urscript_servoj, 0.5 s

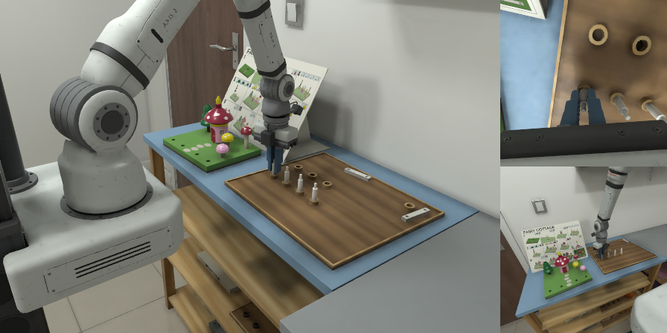R joints -10 41 114 0 25 -5, 532 86 840, 0 0 -100, 26 -96 0, 11. Torso joints 537. Base. Camera -125 -709 1342, 53 73 -44, 81 -58 1
servoj([-0.1807, 0.7180, 1.9933, -0.0074, 0.4323, -0.0792])
rq_move(230)
set_torso([0.537])
set_base([0.000, 0.000, 0.0000])

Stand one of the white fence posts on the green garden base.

servoj([-0.2006, 0.6592, 2.0219, -0.0078, 0.4635, -0.0764])
rq_move(255)
